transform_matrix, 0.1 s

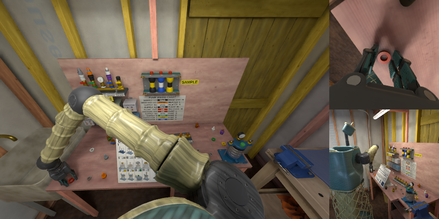R 795 97 20, -1 -1 -100, 0 -100 1, 39. Base. Head -49 35. Camera 108 -67 821, 53 -62 -58, -76 -65 0
matrix: 1.000 0.001 -0.005 0.795 0.001 -1.000 -0.007 0.097 -0.005 0.007 -1.000 0.020; gripper: 0.039
base: 0.000 0.000 0.000
head: -0.859 0.618

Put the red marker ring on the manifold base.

matrix: 1.000 0.001 -0.005 0.796 0.001 -1.000 -0.008 0.097 -0.005 0.008 -1.000 0.021; gripper: 0.000
head: -0.858 0.619
